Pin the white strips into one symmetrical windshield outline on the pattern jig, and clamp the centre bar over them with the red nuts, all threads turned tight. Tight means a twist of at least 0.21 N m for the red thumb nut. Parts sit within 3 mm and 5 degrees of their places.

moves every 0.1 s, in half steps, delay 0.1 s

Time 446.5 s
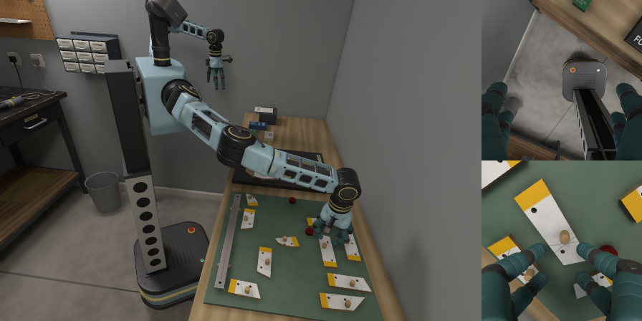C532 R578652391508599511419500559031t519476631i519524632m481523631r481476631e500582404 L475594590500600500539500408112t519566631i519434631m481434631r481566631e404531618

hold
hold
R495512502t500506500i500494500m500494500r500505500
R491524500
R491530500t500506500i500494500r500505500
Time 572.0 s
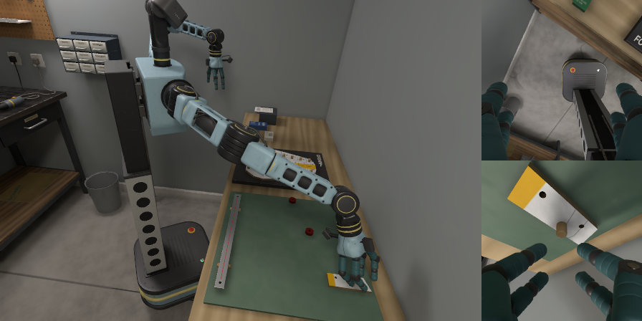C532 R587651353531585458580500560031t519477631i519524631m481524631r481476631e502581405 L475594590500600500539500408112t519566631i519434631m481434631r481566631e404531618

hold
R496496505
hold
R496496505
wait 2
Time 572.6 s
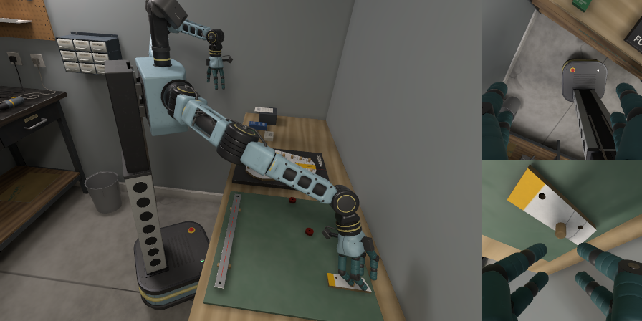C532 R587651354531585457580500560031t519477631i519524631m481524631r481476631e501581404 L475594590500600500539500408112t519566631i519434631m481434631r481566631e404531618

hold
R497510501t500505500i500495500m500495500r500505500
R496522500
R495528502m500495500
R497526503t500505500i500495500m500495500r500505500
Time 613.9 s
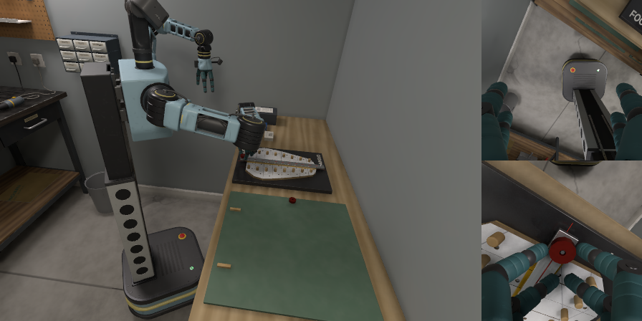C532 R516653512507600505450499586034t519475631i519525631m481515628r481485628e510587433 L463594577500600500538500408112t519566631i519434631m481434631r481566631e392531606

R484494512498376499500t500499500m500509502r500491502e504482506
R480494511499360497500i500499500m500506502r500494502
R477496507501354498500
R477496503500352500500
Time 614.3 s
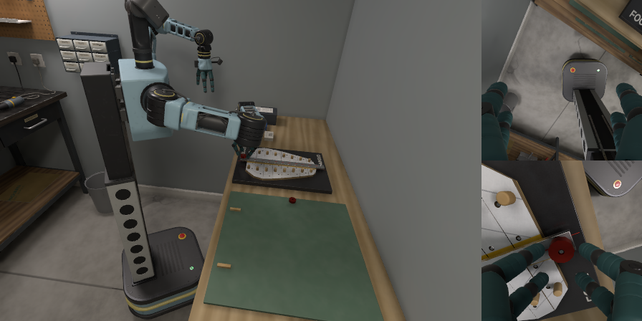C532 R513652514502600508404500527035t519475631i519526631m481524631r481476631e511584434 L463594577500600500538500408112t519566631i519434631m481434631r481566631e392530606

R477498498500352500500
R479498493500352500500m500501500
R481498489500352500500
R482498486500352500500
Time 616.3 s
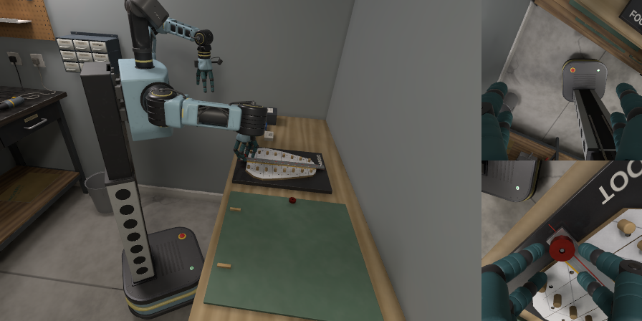C532 R516652507506600495560500580035t519474631i519525631m481526631r481475631e512577436 L463594577500600500538500408112t519566631i519434631m481434631r481566631e392530606

R506498511500406500500
R502498505500442500500
hold
hold
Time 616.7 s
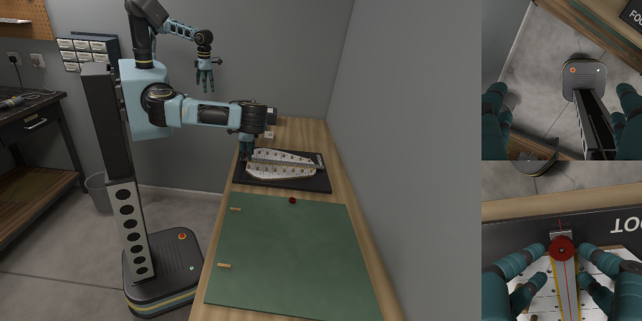C532 R517652509508600498522500598035t519474631i519525631m481526631r481475631e512576437 L463594577500600500538500408112t519566631i519434631m481434631r481566631e392531606

hold
hold
R498502499t500505500i500494500m500494500r500505500
R498504499t500510500i500490500m500490500
R498504499501502498500i500495500m500495500r500505500
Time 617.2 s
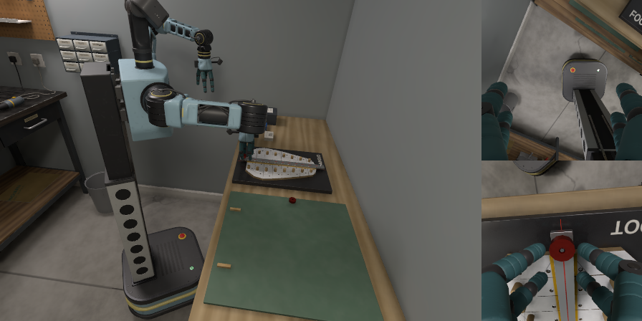C532 R517652509508600498520500598030t519477631i519523631m481523631r481477631e512576437 L463594577500600500538500408112t519566631i519434631m481434631r481566631e392531606

R498502499501504498500t500504500i500495500m500495500r500505500
R499502497501512498500t500498500i500501500m500496500r500505500
R498502495500524500500t500504499i500493498m500494498r500505498
R497502492500548500500t500510497i500485495m500487495r500512495
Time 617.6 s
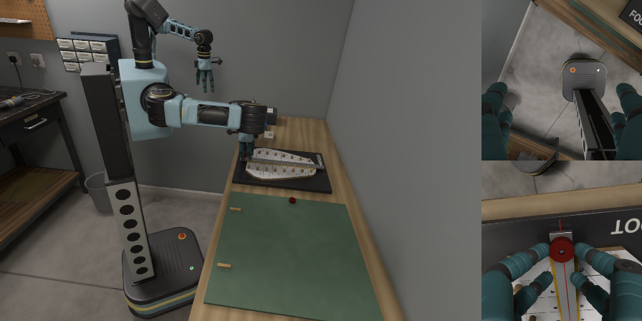C532 R517653509508600498526500597024t519480631i519520631m481516631r481483631e512576437 L463594577500600500538500408112t519566631i519434631m481434631r481566631e392530606

R494500489500574500500t500516494i500477490m500481491r500519491
R490498487500604500500t500516494i500477490m500483492r500517492
R487498485500626500500t500517494i500476490r500512495
R482498486501638498500t500516494
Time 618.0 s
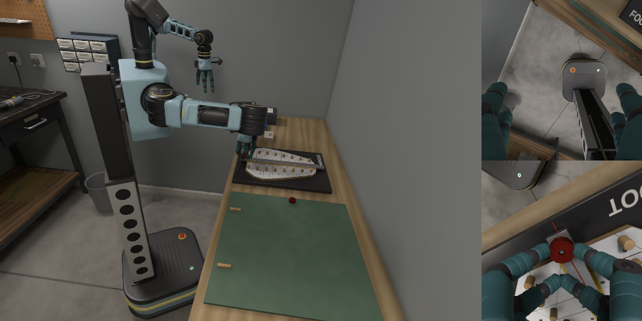C532 R515653507506600494572500570020t519482631i519518631m481505626r481494626e512578437 L463594577500600500538500408112t519566631i519434631m481434631r481566631e392531606

R481498489501644498500
R479498493500646500500e499510497
R477500497500648500500e499510497
R478500501500648500500e499510497
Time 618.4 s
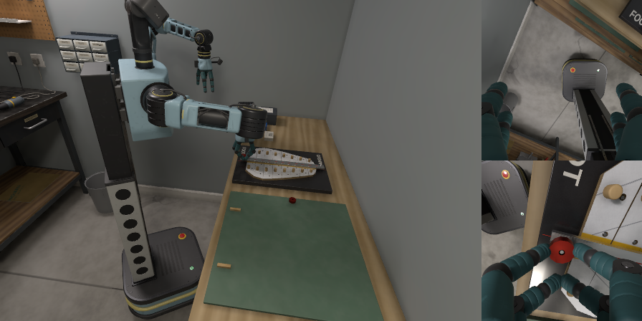C532 R512653506499600491600500492020t519482631i519518631m481505626r481494627e512579436 L463594577500600500538500408112t519566631i519434631m481434631r481566631e392530606

R478500505500648500500e499510497
R481498509500646500500e499510497
R484498512500646500500e499510497
R486500516500646500500e499508497
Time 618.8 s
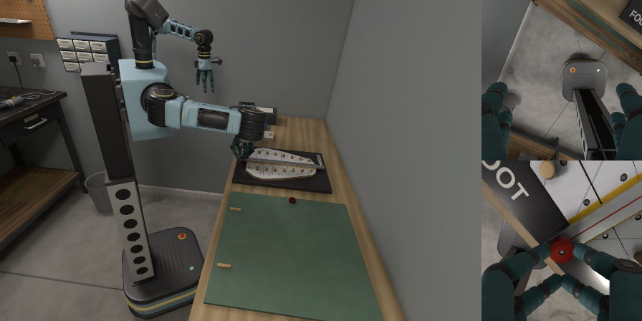C532 R509653507494600494567500426020t519482631i519518631m481505626r481494627e512581436 L463594577500600500538500408112t519566631i519434631m481434631r481566631e392531606

R490500517500648500500t500515494i500477490m500491496r500508496e498512499
R496500518500648500500e498512499
R501498518500648500500e498512495
R503500517500646500500e498512499
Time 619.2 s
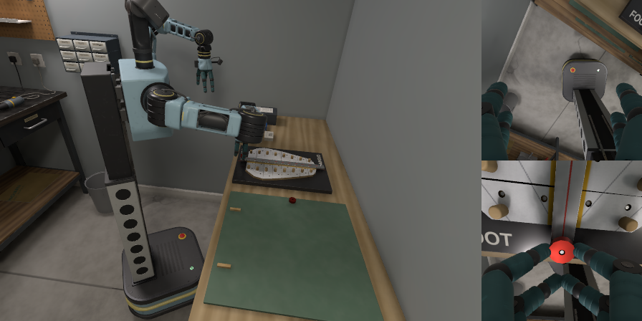C532 R508653511491600501476499403020t518482631i519518631m481505627r481494627e511583435 L463594577500600500538500408112t519566631i519434631m481434631r481566631e392531606

R508500517501646498500e499506497
R511500514501648498500
R514498508500648500500
R517498506500648500500
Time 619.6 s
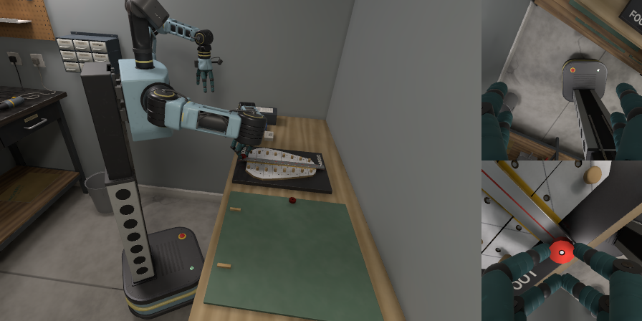C532 R511653514496600507411500455020t518482631i519518631m481505627r481494627e511584435 L463594577500600500538500408112t519566631i519434631m481434631r481566631e392531606

R519500502500646500500
R519500497501646498500
R517498492501648498500
R516498489500648500500
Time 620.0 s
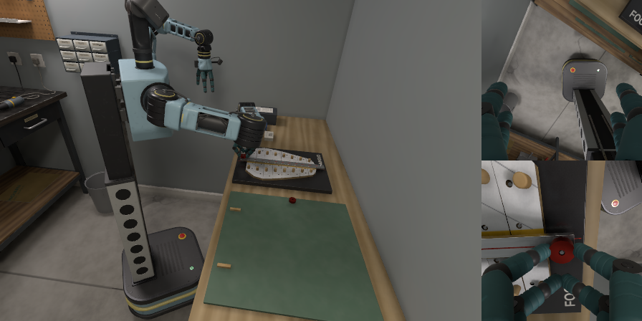C532 R514653514503600508408500538020t518482631i519518631m481505627r481494627e511586434 L463594577500600500538500408112t519566631i519434631m481434631r481566631e392531606

R515500487500644500500e499506502
R510500487500622500500
R506498487501594498500
R501498492500558500500
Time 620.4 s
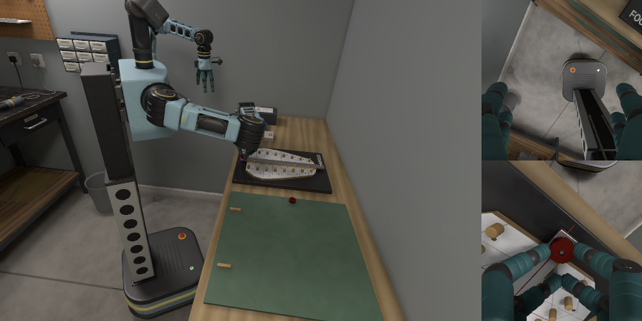C532 R516653512507600504458500591020t518482631i519518631m481505627r481494627e510587434 L462594577500600500538500408112t519566631i519434631m481434631r481566631e392531606

hold
hold
hold
hold
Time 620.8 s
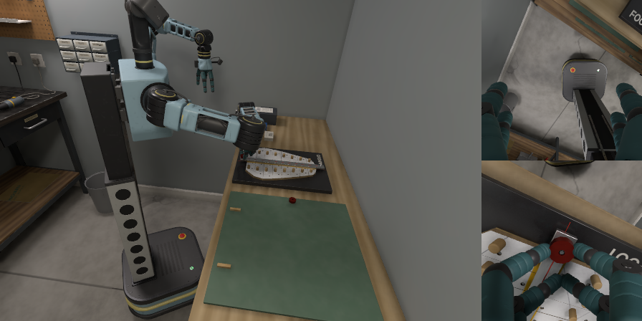C532 R517653511508600503469500595020t518482631i519518631m481505627r481494627e510587434 L463594577500600500538500408112t519566631i519434631m481434631r481566631e392531606

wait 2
Rt500508498i500488496m500495498r500504498
R498498499501498498500t500501500i500501500m500499500r500499500
R497500501501490498500t500498500i500502500m500502500r500498500
R497500501500480500500t500496500i500504500m500504500r500496500
R496498505500458500500t500493500i500507500m500513502r500489502
R494496508500432500500t500492500m500515503r500487503
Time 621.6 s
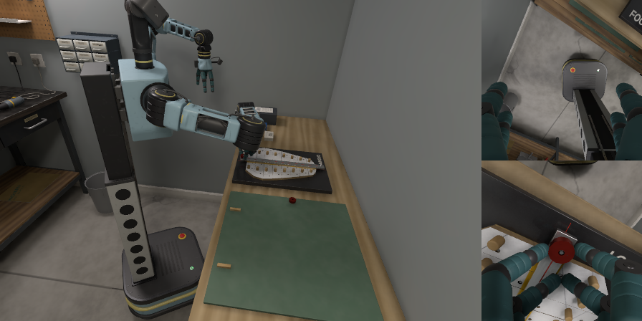C532 R516653512508600503462500593027t518479631i519521631m481508627r481490627e510587434 L463594577500600500538500408112t519566631i519434631m481434631r481566631e392531606

R489496510500400500500t500497500i500503500m500514503r500488503
R484496511500374500500m500509502r500491502
R481496509500360500500m500506501e503486503
R480496506500354500500e503486503
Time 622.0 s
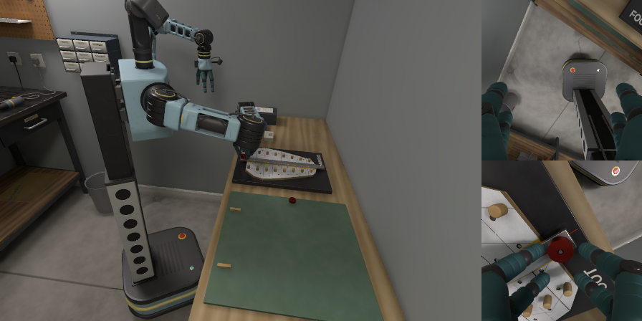C532 R514653514504600507411500547036t518474631i519526631m481523631r481477631e511586434 L463594577500600500538500408112t519566631i519434631m481434631r481566631e392531606

R478496501500352500500e503486503
R477498497500350500500e502490501
R480498491500350500500
R480498487500350500500
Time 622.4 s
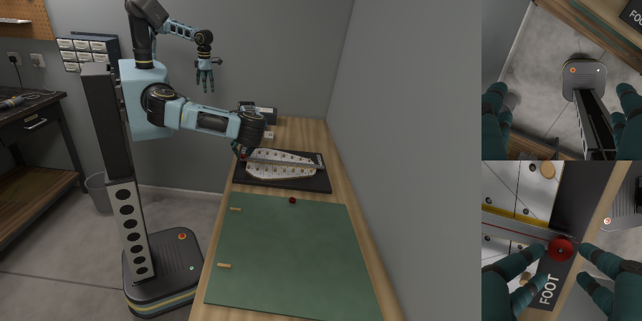C532 R511652514497600507408500462035t518474631i519526631m481525631r481476631e511584434 L463594577500600500538500408112t519566631i519434631m481434631r481566631e392531606

R483498484500352500500
R486500483500352500500
R489500480500352500500
R495500478500350500500
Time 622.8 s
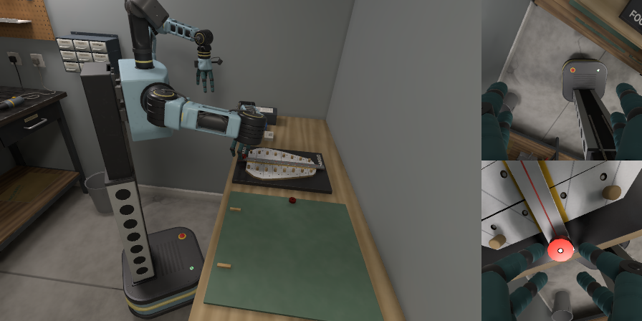C532 R508652511492600502470500405035t518474631i519526631m481525631r481476631e511583435 L463594577500600500538500408112t519566631i519434631m481434631r481566631e392531606

R500498476499350502500r500499501
R503498477499350502500e502488505
R509498480500352500500r500499500e502486505
R513500482500352500500e502486505
